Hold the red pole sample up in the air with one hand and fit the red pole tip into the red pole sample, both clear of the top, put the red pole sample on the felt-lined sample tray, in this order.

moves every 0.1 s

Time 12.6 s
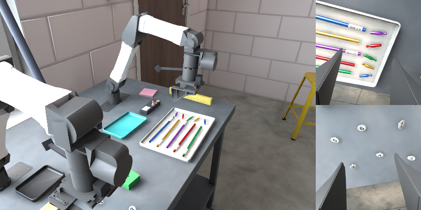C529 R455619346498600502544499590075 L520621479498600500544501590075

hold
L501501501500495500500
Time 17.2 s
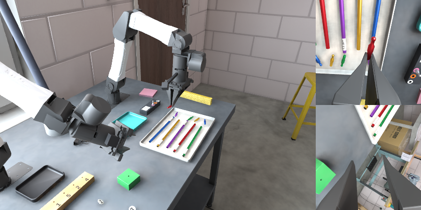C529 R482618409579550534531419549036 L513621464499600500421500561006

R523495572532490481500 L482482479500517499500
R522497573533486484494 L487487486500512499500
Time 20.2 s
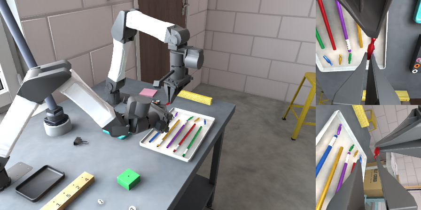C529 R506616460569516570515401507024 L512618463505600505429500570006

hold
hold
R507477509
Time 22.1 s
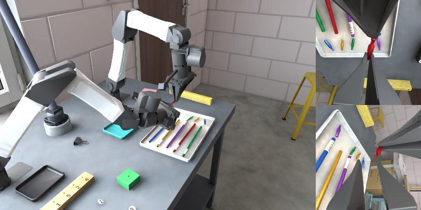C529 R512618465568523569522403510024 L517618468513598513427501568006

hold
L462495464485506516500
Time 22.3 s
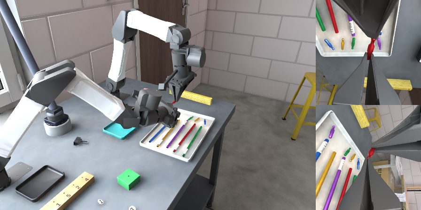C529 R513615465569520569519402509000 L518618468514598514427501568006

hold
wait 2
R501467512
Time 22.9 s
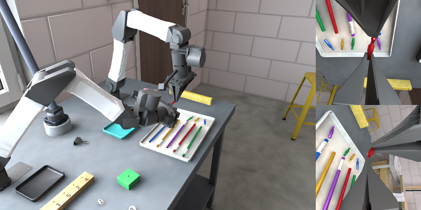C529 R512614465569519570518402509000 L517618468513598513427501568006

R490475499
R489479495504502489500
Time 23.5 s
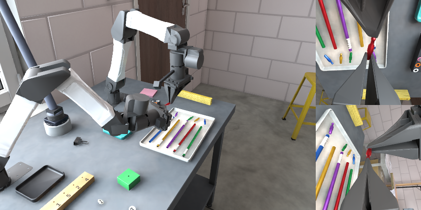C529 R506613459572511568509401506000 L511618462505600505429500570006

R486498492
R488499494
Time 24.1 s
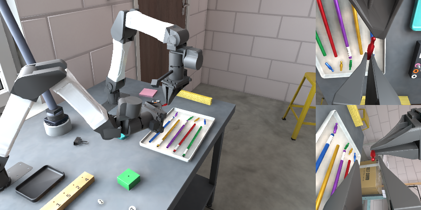C529 R502614456572509569507400506030 L509617460502600501430501571006

hold
hold
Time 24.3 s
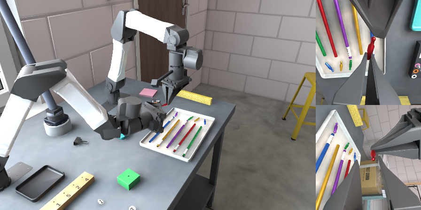C529 R501614456572509569508400506030 L509617460502600501430501571006

hold
R502496499
R505498500501499497500
R508498503
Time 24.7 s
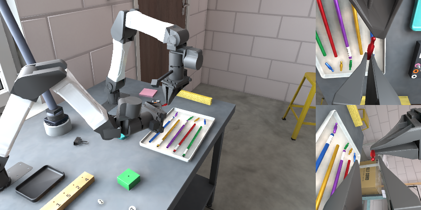C529 R502614456572508569507400505030 L509617460502600501430501571006

R511501506500500498500
R510502505
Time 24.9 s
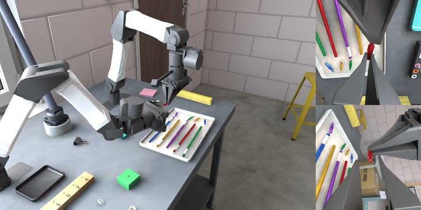C529 R504613457572507569505400505030 L509617460502600501430501571006

R508504505
R504504504500500501500
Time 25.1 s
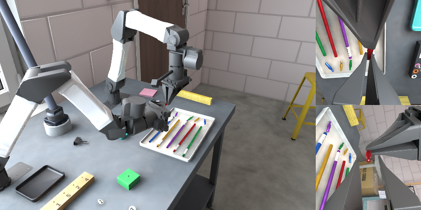C529 R505613458572506569504400505030 L509617460502600501430501571006

hold
hold
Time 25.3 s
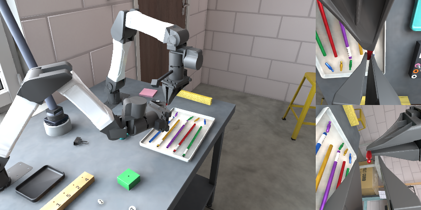C529 R506613458572506569504400505030 L509617460502600501430501571006

R501502505500500501497
R502502507500500501494
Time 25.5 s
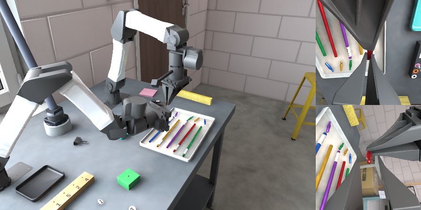C529 R506613459572506569504400505027 L509617460502600501430501571006

R503502508
R503502506
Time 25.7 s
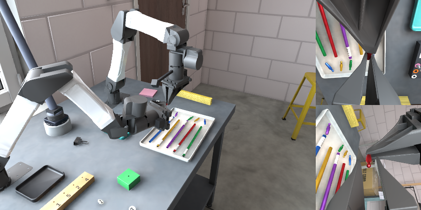C529 R506613460572506569504400505024 L509617460502600501430501571006

R502502504
hold
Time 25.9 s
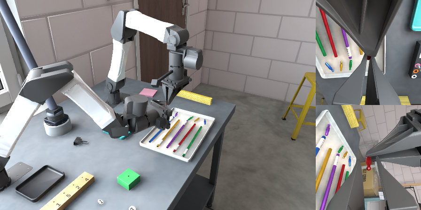C529 R506613461572506569504400505024 L509617460502600501430501571006

R501503502
R501503502500500501476
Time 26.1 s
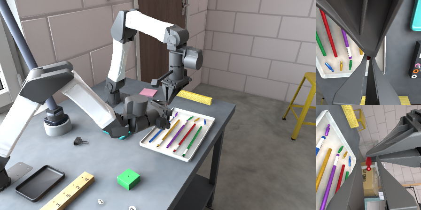C529 R506613461572506569504400505024 L509617460502600501430501571006

hold
hold
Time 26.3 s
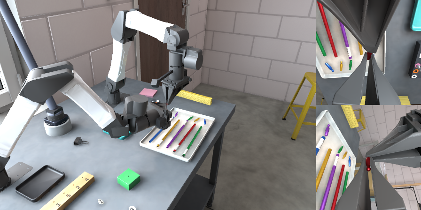C529 R506613461572506569504400505007 L509617460502600501430501571006

hold
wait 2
L495499497499501502518
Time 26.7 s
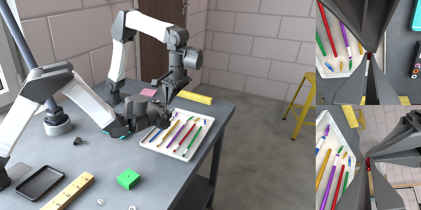C529 R506613461572506569504400505007 L509617460502600501430501571006

hold
hold
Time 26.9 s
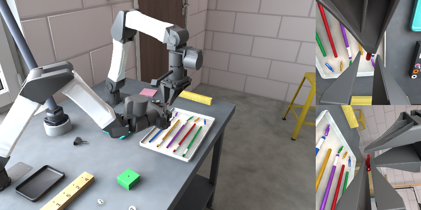C529 R506613461572506569504400505007 L509617460502600501430501571024

L496499497
L498499499
L502499502498501502500
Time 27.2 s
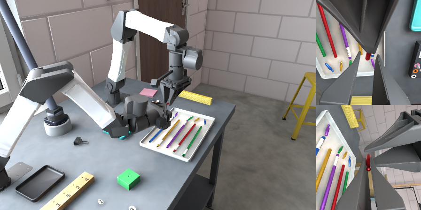C529 R506613461572506569504400505007 L509617460502600501430500571024

R499504499 L507501505499507502500
R496504497 L514503509501517502500
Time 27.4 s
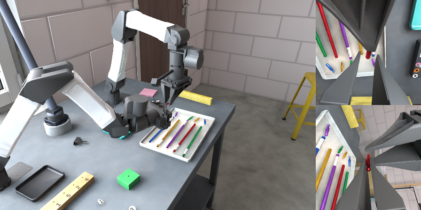C529 R507613460572506569504400504007 L510617461501600501432500574024

R489504494501500500500 L518506507501531501504
R482503487502500498500 L518509502502545501500
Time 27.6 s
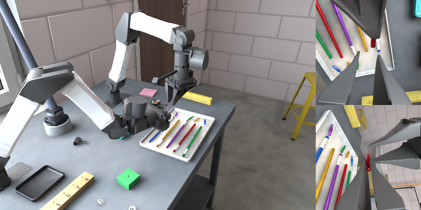C529 R505614459572507569505400504007 L514618463501600501448499585028

R478499481504501497500 L517511499504554501500
R477495476504501496500 L518512499504557501500
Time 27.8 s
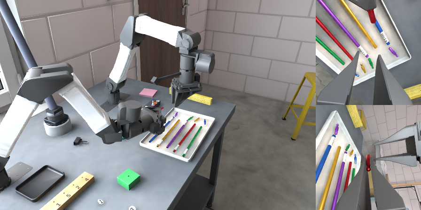C529 R501616456572505569504400503007 L517620462501600503482497598028

R478493476504501495500 L516512498504556501505
R477494476504500495500 L516512498505556502500
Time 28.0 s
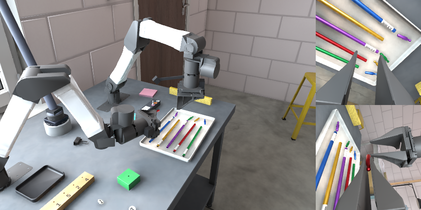C529 R497616451573502568502400501007 L520622462502600505519495598033

R479496480504500496500 L516512498506556502500
R485497486 L516512498506555503500
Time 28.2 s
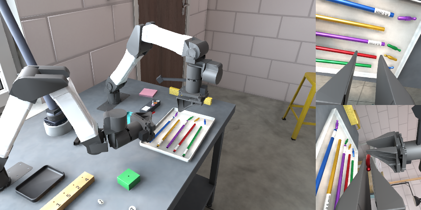C529 R492616447573498568499400498007 L524625462503600507555492583033

R491496492501500498500 L516512498506555503505
R496495496501500498500 L517512498506555503500
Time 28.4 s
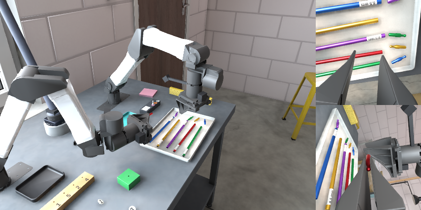C529 R491616445573497568499400498007 L527627461504599509582491557038

R498496498 L517512498506557504500
L517513497507559505500
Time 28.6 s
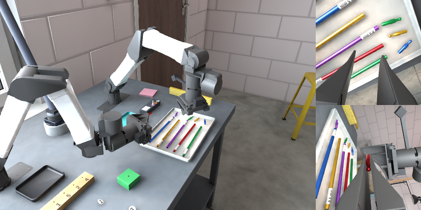C529 R490615445574497568498400497007 L530629461506599511597491522038

L516516497508556505504
L513518498507548505500
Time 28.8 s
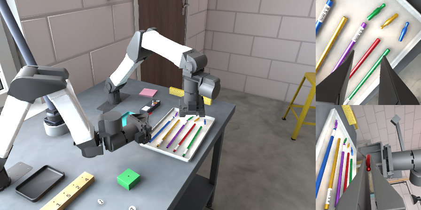C529 R490615445573496568498400497007 L534631460508599513598495482042

L509516499505534504500
L506511499503520502500
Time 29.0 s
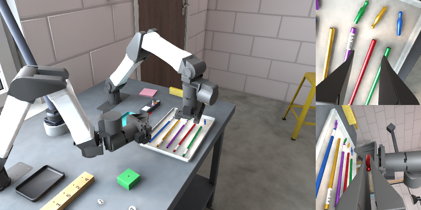C529 R490615445573496568498400497007 L535635460507599515591500458042

L504505499501509500500
L502501499500504499500
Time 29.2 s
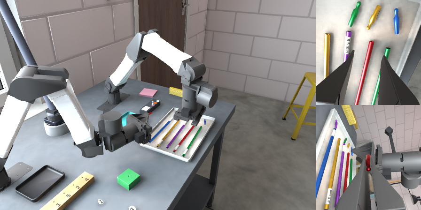C529 R490615445573496568498400497007 L536637460507599515587501451042

hold
hold
